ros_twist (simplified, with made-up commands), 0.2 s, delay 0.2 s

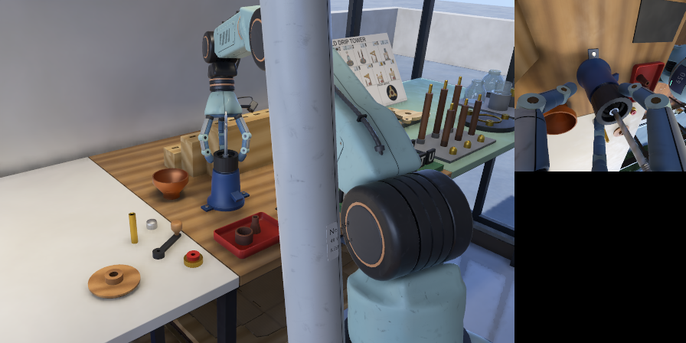R 535 -142 117, -29 17 -94, -80 49 34, 67, tips 0 -47 147, 35 18 149, -34 17 149. Base. Camera -305 468 552, 69 -59 -42, -64 -77 3

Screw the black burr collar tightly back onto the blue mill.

twist: {linear: {x: -0.010, y: -0.010, z: -0.002}, angular: {x: 0.01, y: 0.02, z: -0.56}}
gripper: {position: 0.052}
thumb: {thumb_x: 0.000, thumb_y: 0.000, thumb_z: 0.000}
index: {index_x: 0.000, index_y: 0.000, index_z: 0.000}
middle: {middle_x: 0.000, middle_y: 0.000, middle_z: 0.000}
cmd_vel: {linear: {x: 0.000, y: 0.000}, angular: {z: 0.00}}
